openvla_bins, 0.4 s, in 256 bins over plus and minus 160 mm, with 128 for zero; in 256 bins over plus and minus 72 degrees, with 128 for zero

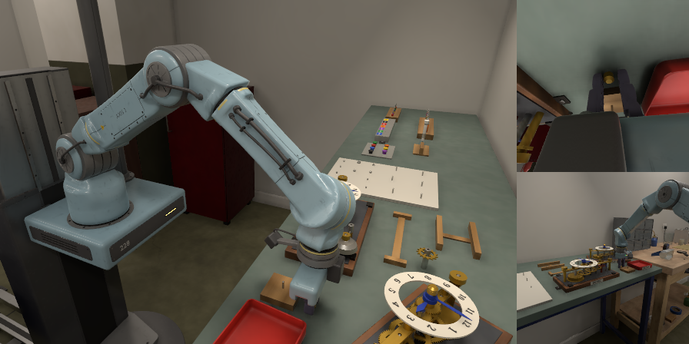R 99 224 595, 0 92 40, -43 36 -83, 20. Base. Camera 461, 0 -91 -41

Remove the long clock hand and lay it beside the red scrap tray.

133 96 129 128 128 128 68 128 128 128
